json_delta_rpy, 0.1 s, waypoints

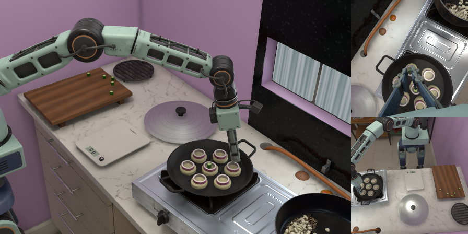R 600 -444 183, 17 -12 -98, -62 -78 -1, 13. Base. Camera -231 -1235 1101, 50 65 -57, 80 -60 2

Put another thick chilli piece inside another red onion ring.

{"arm": {"position": {"x": 0.3, "y": -0.1, "z": -10.3}, "rotation": {"roll": 0.0, "pitch": -0.1, "yaw": 0.0}}, "base": {"forward": 0.0, "left": 0.1, "turn_left": 0.0}}
